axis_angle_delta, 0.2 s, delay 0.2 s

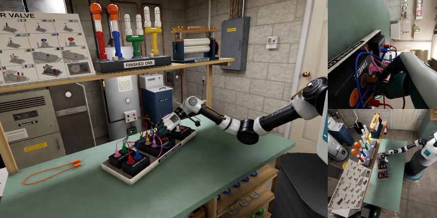R 658 -315 99, 71 -7 -70, 19 98 9, 0, tips 14 38 124, 16 55 126, 6 43 68, -10 40 60, -21 39 54. Base. Camera 427 539 547, 22 -92 -32, -98 -21 -6

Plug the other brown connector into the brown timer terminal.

position: 0.0 -0.1 -0.5; gripper: 0.0; thumb: 0.2 1.0 -0.3; index: 0.2 -1.0 -0.4; middle: 0.0 0.0 -0.5; ring: 0.0 0.1 -0.3; little: 0.0 0.1 -0.2
base: 0.0 0.0 0.0
